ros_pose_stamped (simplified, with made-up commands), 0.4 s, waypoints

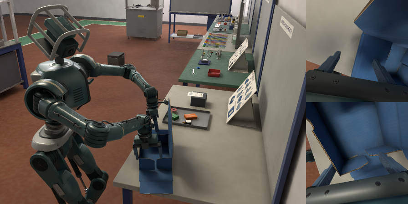R 485 -107 75, 14 4 -99, 99 0 14, 110. L 494 154 96, 20 -16 -97, 16 -97 19, 85. Base. Camera 631 -1226 903, -10 90 -42, 99 12 1
right_pose: {position: {x: 0.4848, y: -0.1067, z: 0.0754}, orientation: {x: 0.705, y: 0.705, z: 0.064, w: 0.038}}
right_gripper: {position: 0.1100}
left_pose: {position: {x: 0.4936, y: 0.1545, z: 0.0958}, orientation: {x: 0.987, y: 0.089, z: 0.096, w: 0.089}}
left_gripper: {position: 0.0853}
base: {forward: 0.0000, left: 0.0000, turn_left: 0.000}

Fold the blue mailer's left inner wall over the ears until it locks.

right_pose: {position: {x: 0.4837, y: -0.1073, z: 0.0736}, orientation: {x: 0.706, y: 0.705, z: 0.059, w: 0.033}}
right_gripper: {position: 0.1097}
left_pose: {position: {x: 0.5046, y: 0.1187, z: 0.0794}, orientation: {x: 0.976, y: 0.097, z: 0.144, w: 0.129}}
left_gripper: {position: 0.0854}
base: {forward: 0.0000, left: -0.0001, turn_left: 0.000}
